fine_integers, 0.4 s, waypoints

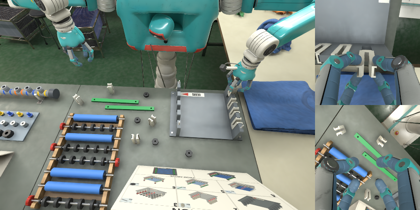R 359 -309 1016, 0 0 -100, 0 100 0, 41, tips 0 -27 123, 27 0 123, 0 27 123, -27 0 123. L 336 322 882, -1 -3 -100, -65 -76 3, 28, tips 0 20 124, 21 0 123, 0 -22 123, -22 0 123. Base. Camera 823 50 1417, -56 -8 -83, -11 99 -3
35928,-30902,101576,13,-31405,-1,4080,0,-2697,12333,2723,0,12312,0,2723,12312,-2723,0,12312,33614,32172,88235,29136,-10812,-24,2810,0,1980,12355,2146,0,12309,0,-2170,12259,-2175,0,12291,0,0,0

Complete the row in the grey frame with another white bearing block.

35925,-30894,101569,14,-31410,3,4095,0,-2707,12332,2732,0,12281,0,2732,12281,-2733,0,12280,33536,32210,85054,29137,-10819,-4,1281,0,1611,12203,1711,-100,12071,0,-1662,12085,-1498,-100,12007,-19,1,1
